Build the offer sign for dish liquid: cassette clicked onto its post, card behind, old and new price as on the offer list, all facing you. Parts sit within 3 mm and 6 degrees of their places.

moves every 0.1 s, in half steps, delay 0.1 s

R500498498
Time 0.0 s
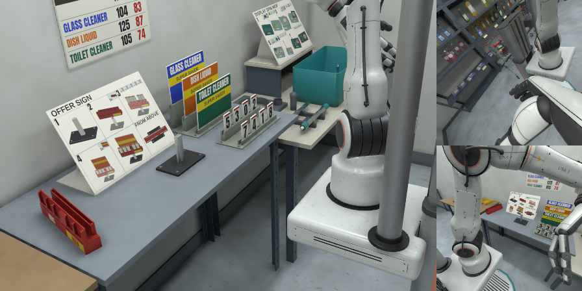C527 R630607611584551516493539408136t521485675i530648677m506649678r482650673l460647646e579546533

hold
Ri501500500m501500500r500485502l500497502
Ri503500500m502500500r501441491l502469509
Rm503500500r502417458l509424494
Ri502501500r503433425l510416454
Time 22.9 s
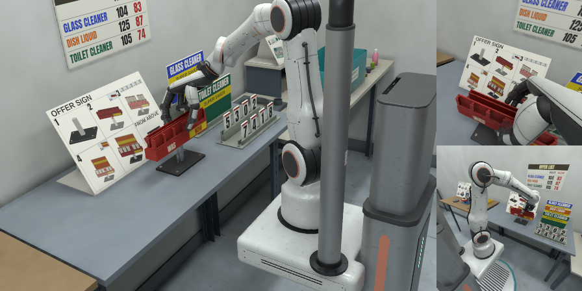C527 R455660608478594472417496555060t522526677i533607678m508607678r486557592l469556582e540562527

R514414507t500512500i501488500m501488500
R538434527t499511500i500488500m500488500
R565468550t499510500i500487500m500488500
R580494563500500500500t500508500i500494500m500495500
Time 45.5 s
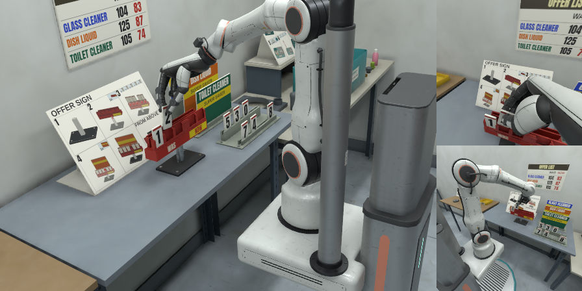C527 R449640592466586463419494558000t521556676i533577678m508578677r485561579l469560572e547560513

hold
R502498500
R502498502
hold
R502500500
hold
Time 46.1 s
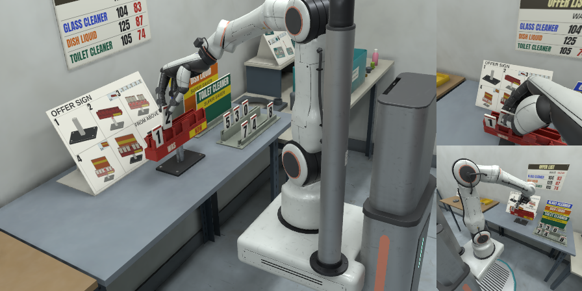C527 R450640592466586463419494558000t521556676i533577678m508578677r485561579l469560572e547560513

hold
R500502500
R502506500502502502500
R500508500
R498508500500502502500
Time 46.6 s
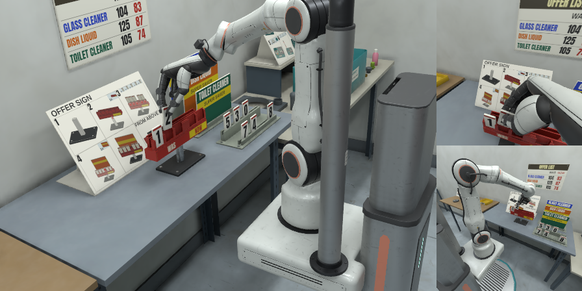C527 R449641592465586463420493559000t521556676i533577678m508578677r485561579l469560572e547560513

R496508502
R498506502
R502504502502500500500
R504504502502500498500t501513496i499492497
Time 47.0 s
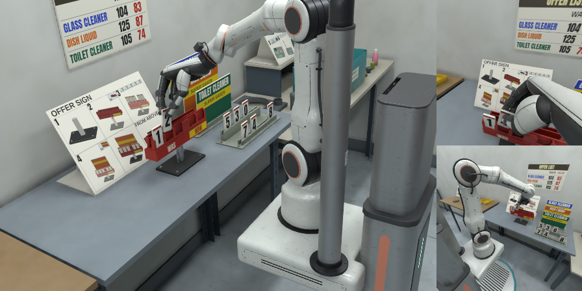C527 R449643593465586463420492560000t521556676i533577678m508578677r485561579l469560572e546560514

R502504500504500496500
R498504496508500495500
R497504492510500495500
R497504490510500495500
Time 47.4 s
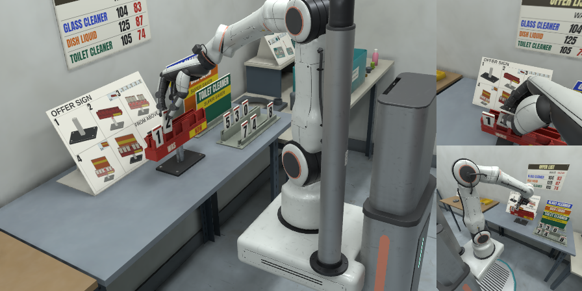C527 R449644592468589468420492559000t521556676i534577678m508578677r485561579l469560572e547560512

R497504490511500493500
R495504490513500493500
R497502492510500495500
hold
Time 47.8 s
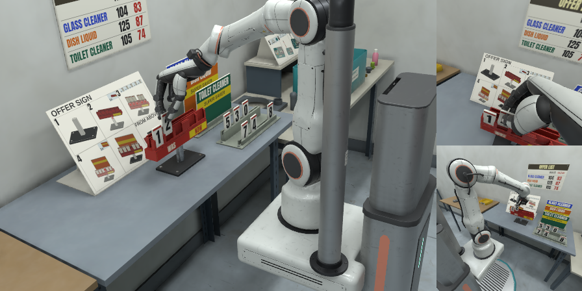C527 R448645591473593475419492559000t521556676i534577678m508578677r485561579l469560572e549560509

hold
hold
R502516500
R502530500
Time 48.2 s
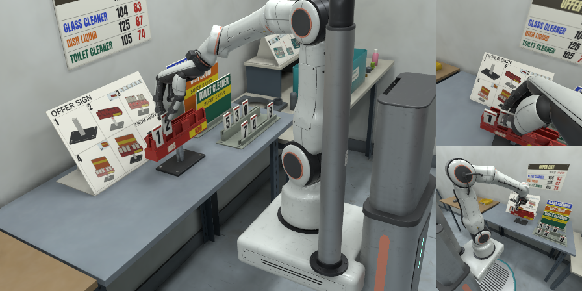C527 R448646591473593476419492559000t521556676i534577678m508578677r485561579l469560572e549560509

R500532500
R500524500t501510497i499495498m500495498
R502514500t500503499i500498499m500498499
Rt500499500i500501500m500501500
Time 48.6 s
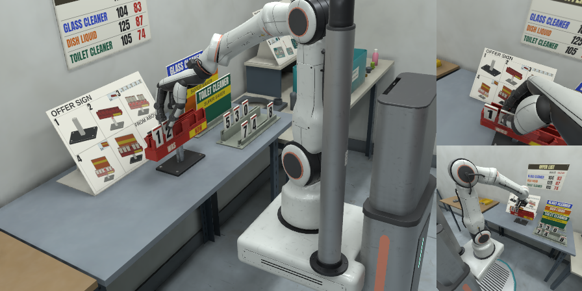C527 R448652591473593475419492559000t522556676i534577678m509578677r485561579l469560572e548560511

Rt500499500i500501500m500502500
Rt500498500i500502500m500502500
Rt500498500i500502500m500503500
Rt500496500i500505500m500504500r500499502l500499502
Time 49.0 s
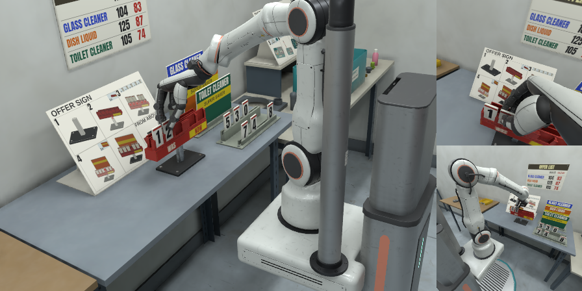C527 R448652591473593476419492559005t521553677i534579678m509580678r485561579l469560572e548560511

Rt500496500l500500504
Rr500497508l501498505
Rr500498505l502497508
R500494500t500497500i500503500m500503500r501496506
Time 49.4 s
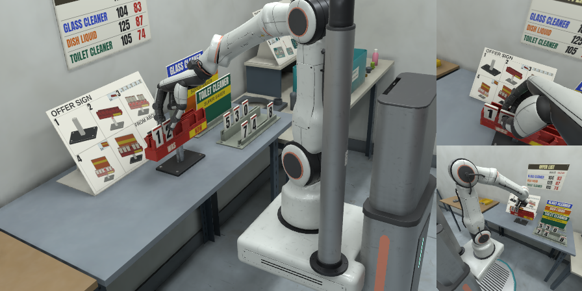C527 R448652591473593476419492559013t521549677i534584678m509584678r486558585l469558577e548560511

R500474500m500504500r501498505l501498504
R504452502t500497500l500500503
R521444521r500500503l500500502
R539450545r499501502
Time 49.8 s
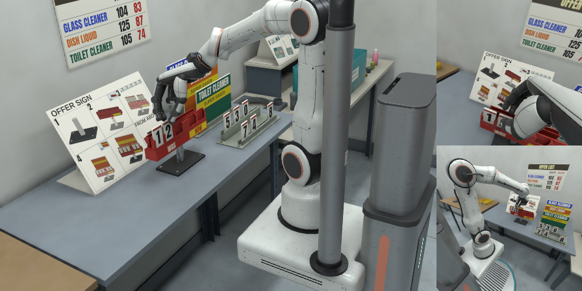C527 R449645591472593476419491559019t521546677i534586678m509587678r487556591l469556584e549560510

R556478566500500498500r499501502
R563506576500498496500
R567520581
R570522585500500498500
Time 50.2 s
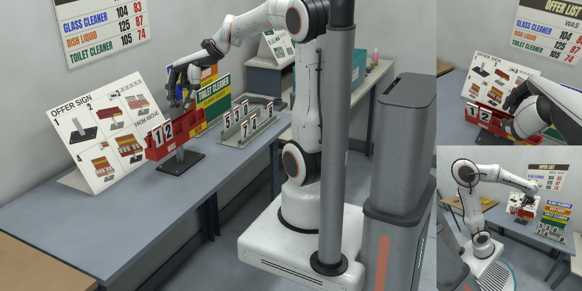C527 R461642606474594476419492558020t521546676i534586678m509588678r486557593l469556584e547560513

R570520585500500498500r500500501
R569518581502500496500
R569520581
R567520579502500496500
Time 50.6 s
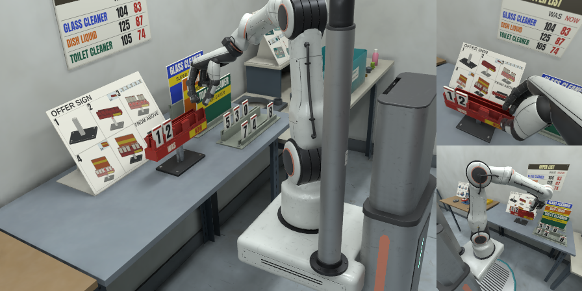C527 R476646624475594477419493558020t521546676i534586678m509588678r486557594l469556584e544562526

R569522581
R565526579502498496500
R558544568
R545562551
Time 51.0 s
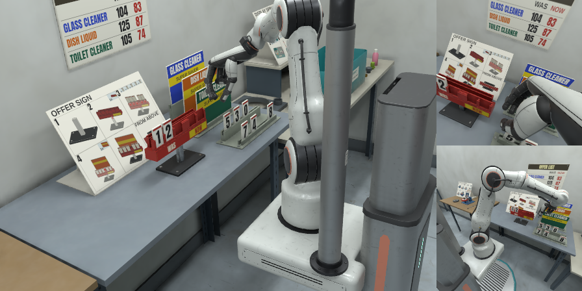C527 R491652642477595477418494557020t521546676i534586678m509588678r486557594l469556584e544566542

R528564532
R511548513
R502526502
hold
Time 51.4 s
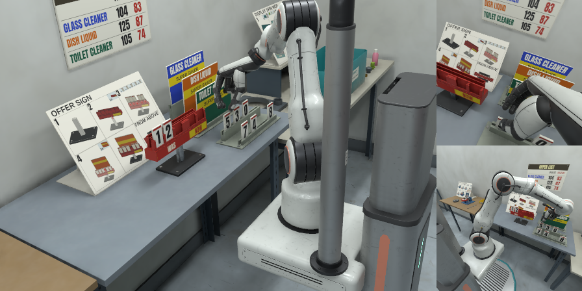C527 R497664648477595477418494557020t521546676i534586678m509588678r486557594l469556584e545570552

hold
hold
hold
hold
R498498496
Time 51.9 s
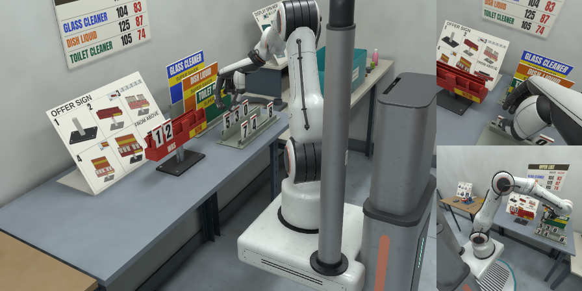C527 R497665648478595478418494557020t521546676i534586678m509588678r486557594l469556584e545570552

hold
hold
hold
R502516498
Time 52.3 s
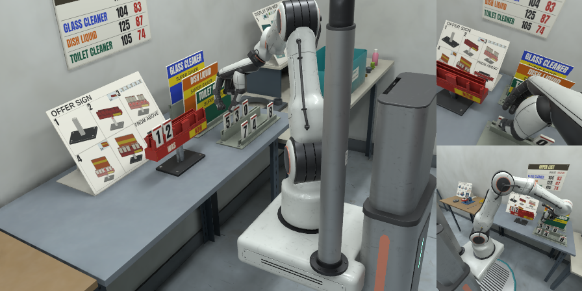C527 R496665648478595478418494557020t521546676i534586678m509588678r486557594l469556584e545570552

R502534498
R500542498
R500534498
R500520496
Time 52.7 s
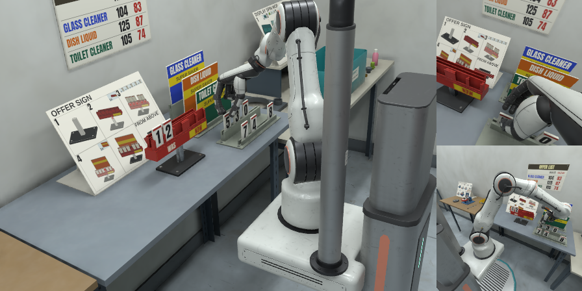C527 R496671648478595477418494557020t521546676i534586678m509588678r486557594l469556584e545571554

hold
hold
Rt500502500i500497500m500498500
Rt500505500i500495500m500496500
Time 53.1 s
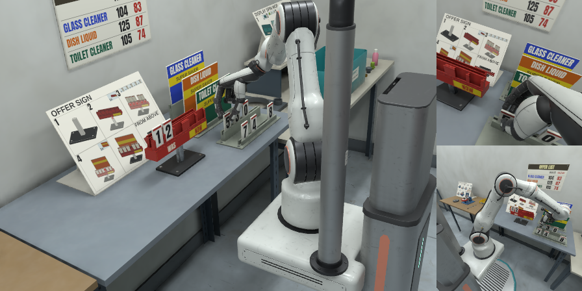C527 R496674648478595477418494557020t521546676i534586678m509588678r486557594l469556584e545572555

Ri500495500m500496500
Rt500504500i500495500m500496500
Rt500504500i500495500m500496500
Rt500504500i499494500m500496500
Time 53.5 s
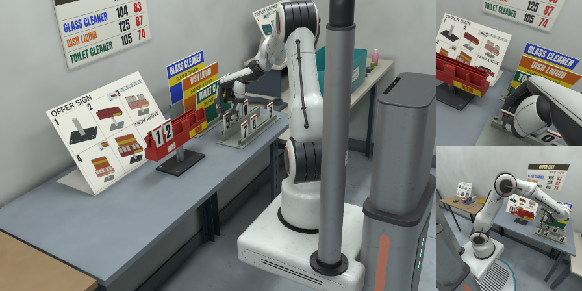C527 R496674648478595478418494557008t521551677i534580678m509582678r486557594l469556584e545572555

Rt500504500i499494500m500496500
Rt500499500i500499500m500496500
Ri500500499m500496500
Rm500495500
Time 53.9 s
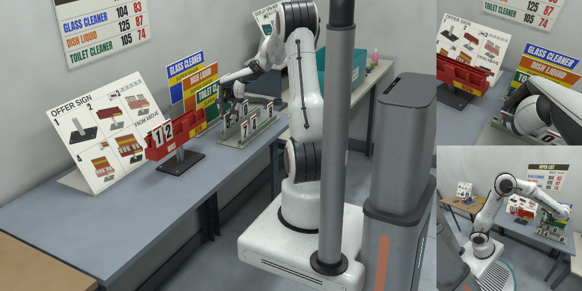C527 R496673648478595478418494557003t521553677i534576679m509578678r486557594l469556584e545572555

Rt500508498i499495499m500499499r500501499l501500499
Rt501514496i499492498m500498498r500500496l501500496
R500496498t501518495i498491498m500496497r500500496
R500476498t501516495i498491497m500495497r500500496l501501496
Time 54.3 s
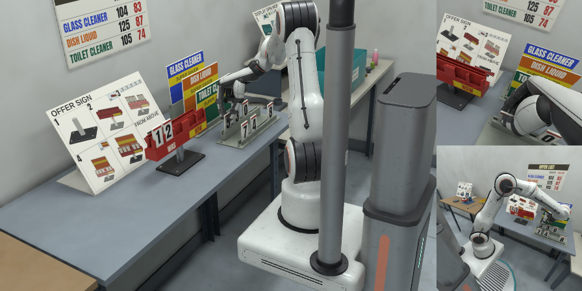C527 R496673648478595478418494557001t521553677i534575678m509576678r486557592l470556583e545572555

R500454500m499494497r500500496l501501496
R500446498r500501496
R500452498r500501496l500501497
R500472498t502515495r500501496l500501497
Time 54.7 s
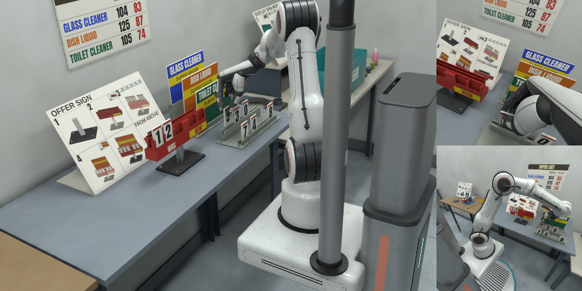C527 R496665648478595478418494557000t521554676i534574678m508577677r486557586l470557577e545570551

hold
R500500498m500494497r500501497l500501497
R500498498
R500494498r499502498l500501498
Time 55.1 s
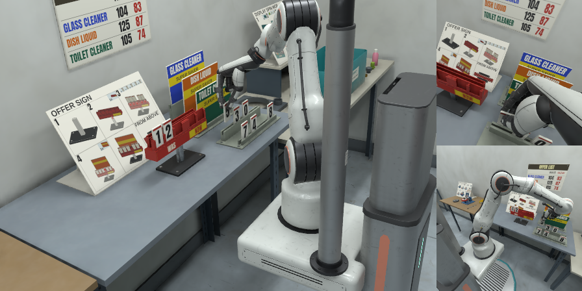C527 R496662648478595478418494557000t521554676i534574678m509577677r486558582l470558574e545570551

R498476496
R495454492
R485430481r500502498
R476420468
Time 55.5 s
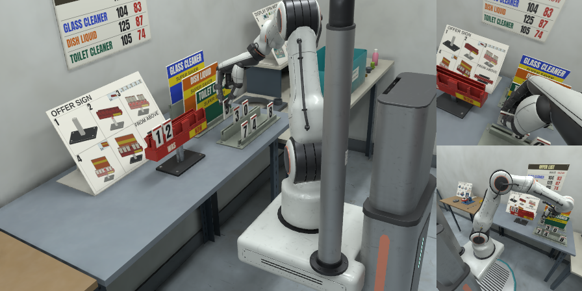C527 R496657647477595478418494557000t521554676i534574678m509577677r486559581l469559573e545569549

R461426453496502502500
R448444438492504503500
R439462430490504503500
R437472424490502505500
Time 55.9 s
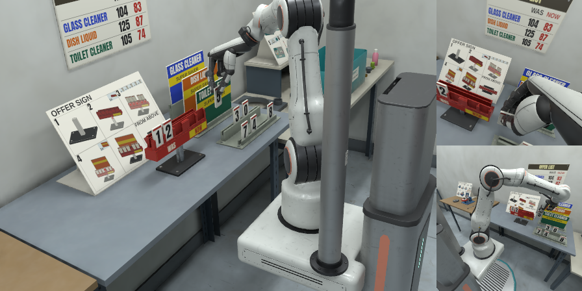C527 R488643638476594476419494559000t521554676i534574678m509577677r486561579l469559572e544565538

R437478424490502505500
R437478426492502505500
R435478423492502505500
R439482426492504505500t503514495i497491496
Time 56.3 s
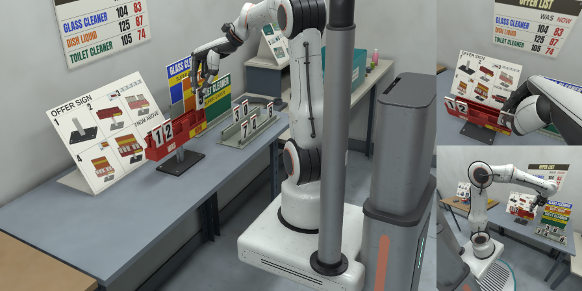C527 R473637621472591470421496561000t521554676i534574678m509577677r486561579l469559572e544562526

R439490428492504505500
R444502434492502505500
R463520453
R480528475498500502500
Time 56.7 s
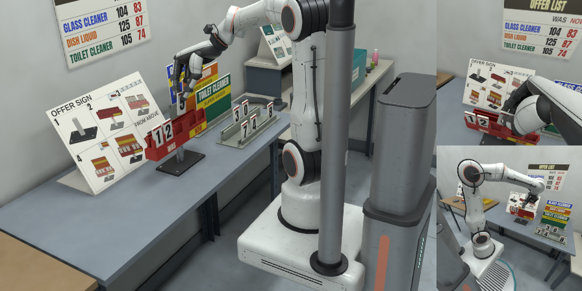C527 R459635605469588465422497563000t521554676i533574678m509577677r486561579l469559572e545561517

R493522489
hold
hold
hold
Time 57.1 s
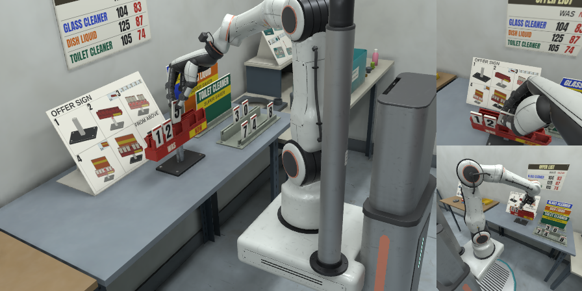C527 R456640602468588464422497563000t521554676i533574678m509577677r486561579l469559572e545561517

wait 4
R502500502
hold
hold
R500498498
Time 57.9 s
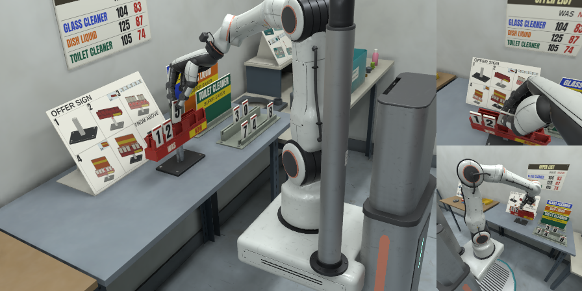C527 R456640602468588464422497563000t521554676i533574678m509577677r486561579l469559572e545561517

R500500498
R500506498
R498510500
R496508502
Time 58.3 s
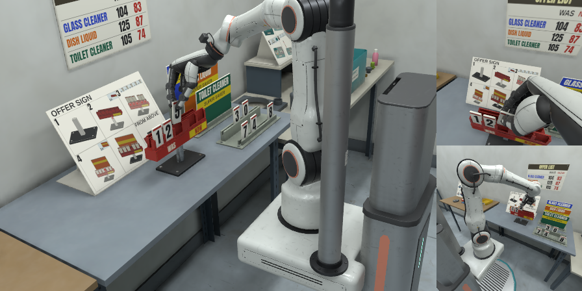C527 R456641602468588464422497563000t521554676i533574678m509577677r486561579l469559572e545561517

R496506502500502500500
R498506502
R502506502
R504504502502500498500
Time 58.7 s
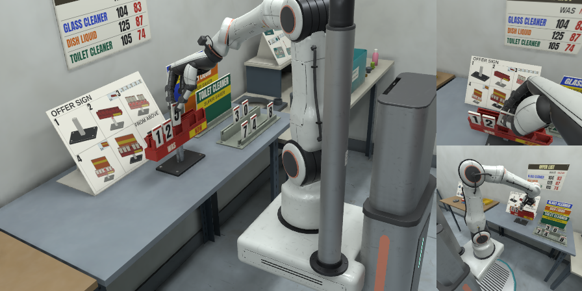C527 R455643603468588464423497563000t521554676i533574678m509577677r486561579l469559572e544561518

R502502500504500496500
R498502496508500497500
R497504492510500495500
R497504490511500493500
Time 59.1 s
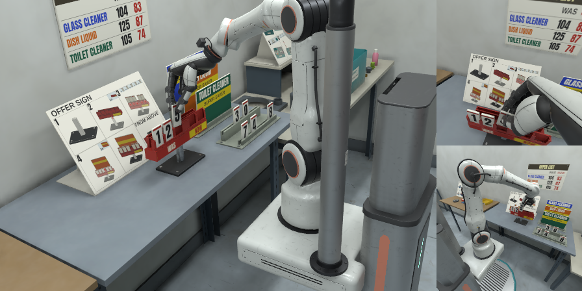C527 R455643603470590468423497563000t521554676i533574678m509577677r486561579l469559572e545561517

R497504490513500493500
R495504488513500493500
R497502490508500495500
hold
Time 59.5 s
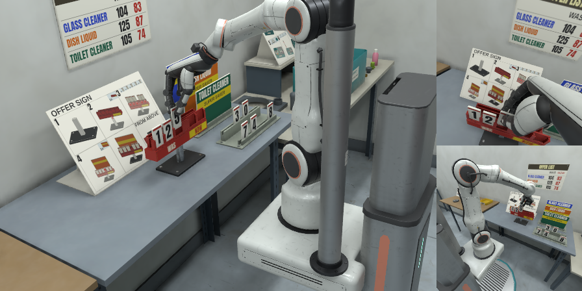C527 R454645601475594476423496563000t521554676i533574678m509577677r486561579l469559572e546560513

hold
R502516500
R502532500
R500534500500500500500
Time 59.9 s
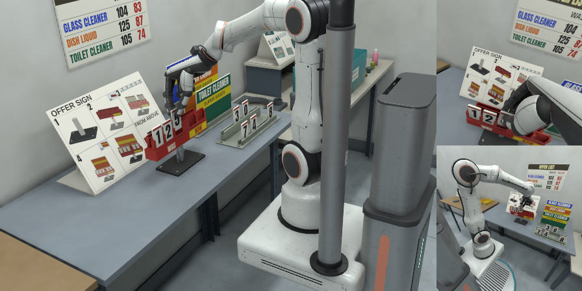C527 R454648601476594476422496563000t521554676i533574678m509577677r486561579l469559572e546560514

R500524500t502510497i498492497m500496498
R500512498t501503499i499497499m500499499
Rt500499500i500501500m500501500
R502500500t500499500i500502500m500501500
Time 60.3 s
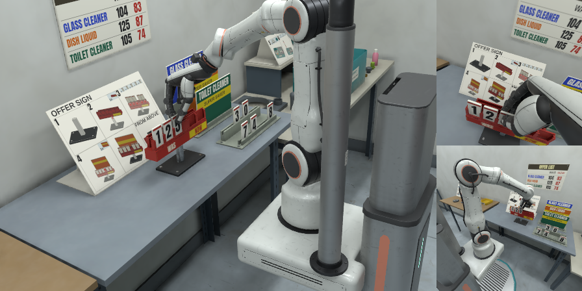C527 R454652601476594476422496563001t521553676i533575678m509577677r486561579l469559572e546560515

Rt500499500i500502500m500502500
Rt500498500i500502500m500503500
Rt500495500i500506500m500505500r500499502l500499502
Rt500496500i500507500
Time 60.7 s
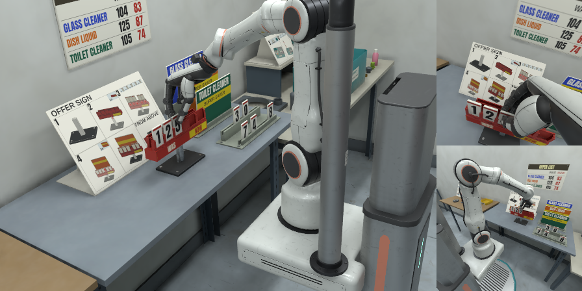C527 R454652601476594476422496563008t521550676i533579678m509581677r486561580l469559573e546560515

Rt500499500m500503500r500497508l501497507
Rr500498506l501498505
R500494498t500498500i500503500m500503500l502497505
R502476498i500503500m500503500r500500503l501498504
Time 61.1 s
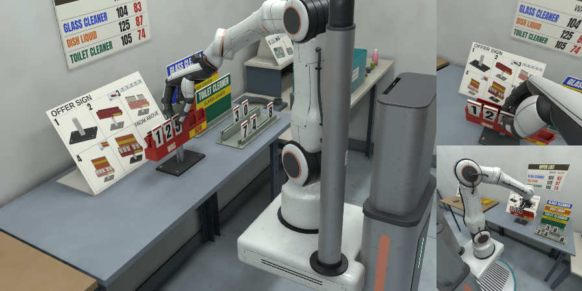C527 R454652601476594476422496563014t521549676i533584678m509584677r486558587l469556579e546560515

R506454502
R521442519r500500503l500500502
R540442537500498500500r500500503l500501502
R561470554r500500503
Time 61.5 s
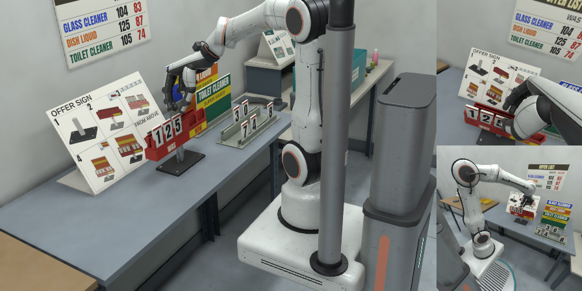C527 R457642604476594477422495563019t521546676i533587678m509587677r486558590l470554582e547560513

R574498567r500500503l500501502
R577514573500498500500r500499502
R579514573
R579512573500498498500
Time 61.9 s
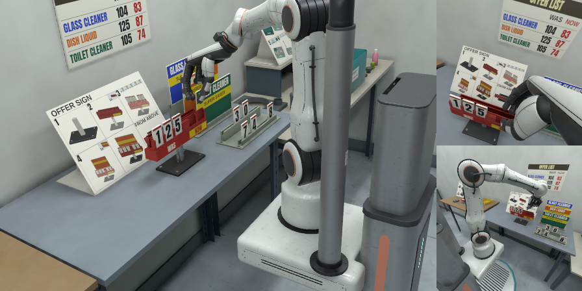C527 R473641618476594477422495562019t521546676i533587678m509587677r486557594l469556585e545561519

R577512571500498498500
R577514571500498498500
R578512569500498500500
R579512571500498500500
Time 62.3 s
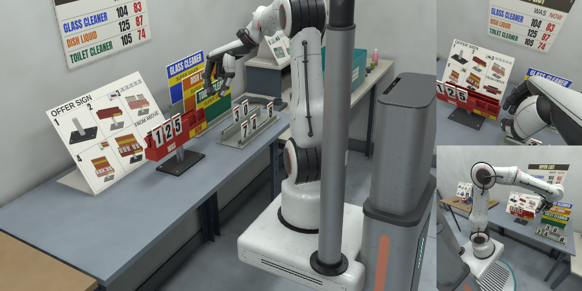C527 R492644636476594476421495561019t521546676i533587678m509587677r486557594l469556585e545564535

R579512571
R576512569500498498500
R578512569
R577512571502498500500
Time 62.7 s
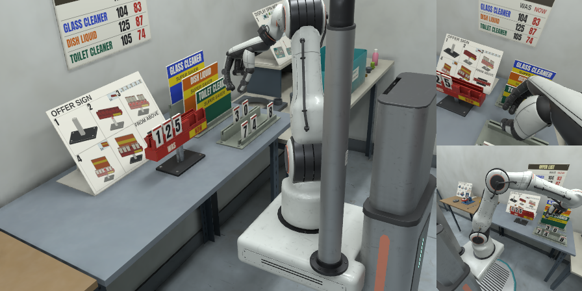C527 R508647650477594476420495559019t521546676i533587678m509587677r486557594l469556585e548568547

R579512571
R578512569
R576514569
R572522565502498500500
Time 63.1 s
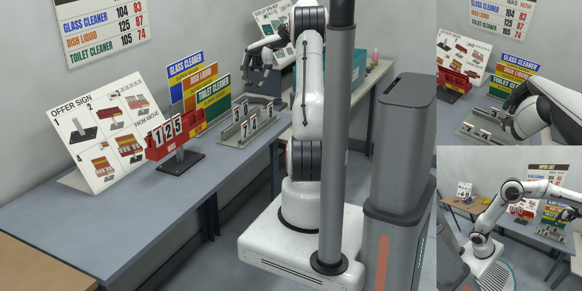C527 R526649666477594476419495558019t521546676i533587678m509587677r486557594l469556585e554577563

R568536561
R549562543
R528580526
R511572511
